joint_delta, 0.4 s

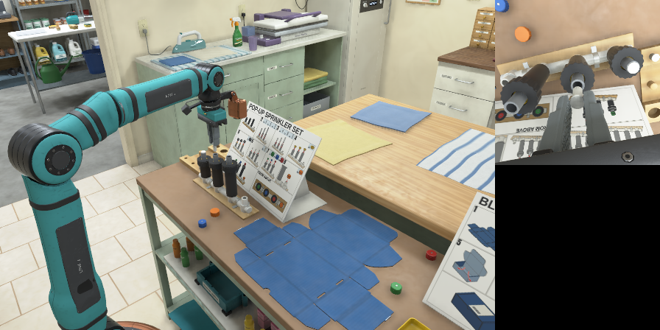R joints 6 -1 93 0 87 17, 647 -62 213, 0 0 -100, 38 92 0, 16. Base. Camera -327 -784 793, 74 45 -49, 50 -87 -4

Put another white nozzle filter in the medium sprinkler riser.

R500499522500479500494 B500500500
